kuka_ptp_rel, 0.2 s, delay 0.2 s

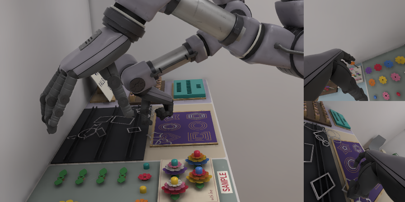R joints -18 -4 87 -20 -103 157, 162 -313 30, 0 -2 -100, -91 -42 0, 23, tips 15 20 108, 23 73 110, 5 43 74, -11 40 66, -27 37 59. L joints -10 4 132 3 -85 3, 394 282 283, 0 0 -100, -100 0 0, 96, tips 15 12 123, 26 -105 124, 5 -106 125, -16 -106 122, -40 -102 103. Torso joints 742. Base. Camera 429 930 500, -19 -94 -30, -97 22 -7

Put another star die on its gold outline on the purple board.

R: PTP_REL {A1 0.67, A2 -0.25, A3 -0.75, A4 0.33, A5 -0.22, A6 0.91}
L: PTP_REL {A1 0.07, A2 0.00, A3 -0.04, A4 0.00, A5 -0.01, A6 0.00}
